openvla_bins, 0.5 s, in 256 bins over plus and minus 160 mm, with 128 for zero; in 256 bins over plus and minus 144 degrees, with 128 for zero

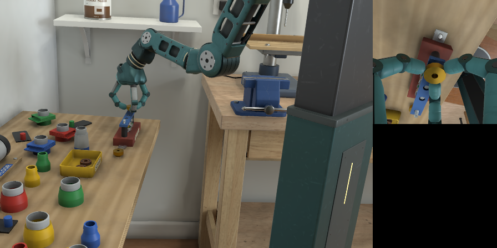R -180 -43 1406, -5 94 33, 97 13 -21, 29, tips 0 -24 136, 20 11 136, -19 11 136. Base. Camera 501, 6 -94 -33

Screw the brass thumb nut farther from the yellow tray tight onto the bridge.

128 128 128 132 76 110 60 128 128 128 129 129 128 126 129 128 128 128 128
